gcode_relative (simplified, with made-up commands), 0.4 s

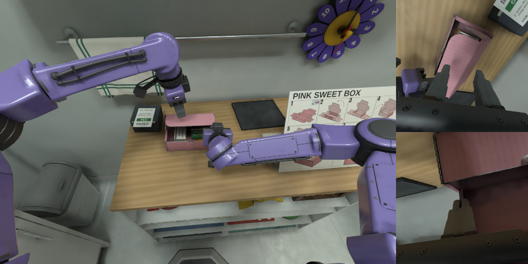R 565 -90 955, 90 -2 -45, 4 100 3, 2. L 554 34 1066, 21 -10 -97, 96 24 18, 44. Base. Camera 128 -4 1441, 65 -4 -76, -5 -100 0

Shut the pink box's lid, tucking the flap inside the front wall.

T1 G91 G1 X0.0 Y0.0 Z0.0 A0.0 B0.0 C0.0 S0.4
T2 G91 G1 X12.4 Y-27.5 Z-13.1 A4.2 B4.5 C-6.8 S43.6
